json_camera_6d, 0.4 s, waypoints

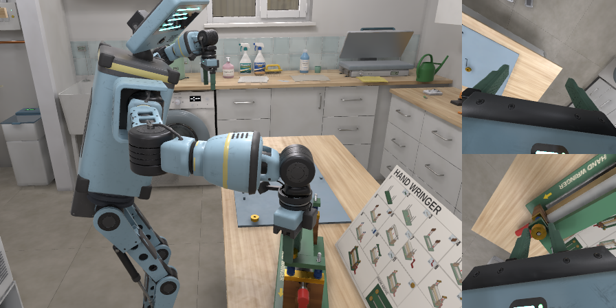R 135 216 813, 2 93 38, 50 -33 80, 35. L -100 -321 1705, 1 92 39, -32 -36 88, 110. Base. Camera 689, -1 -92 -38
{"right": {"position": [0.135, 0.216, 0.813], "rotation": [-0.864, -0.174, 0.472, 0.503, -0.333, 0.798], "gripper": 0.035}, "left": {"position": [-0.100, -0.321, 1.705], "rotation": [-0.947, 0.132, -0.292, -0.320, -0.363, 0.875], "gripper": 0.110}, "base": [0.000, 0.000, 0.000]}

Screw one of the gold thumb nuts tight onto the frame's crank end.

{"right": {"position": [0.135, 0.216, 0.813], "rotation": [-0.813, -0.205, 0.545, 0.582, -0.316, 0.749], "gripper": 0.015}, "left": {"position": [-0.100, -0.321, 1.705], "rotation": [-0.947, 0.132, -0.292, -0.320, -0.363, 0.875], "gripper": 0.110}, "base": [0.000, 0.000, 0.000]}
